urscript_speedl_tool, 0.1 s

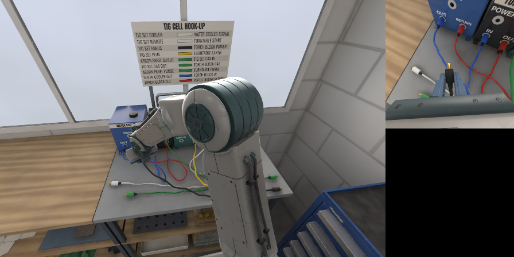R -230 533 489, -31 87 39, 79 1 62, 17. Base. Head -11 37. Camera 654, 0 60 80, 100 0 0

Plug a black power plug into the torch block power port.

speedl(in_tool([0.102, 0.118, 0.019, -0.50, -0.03, 0.81]), a=5)
rq_move(254)
set_base([0.000, 0.000, 0.00])
set_head([0.00, 0.00])
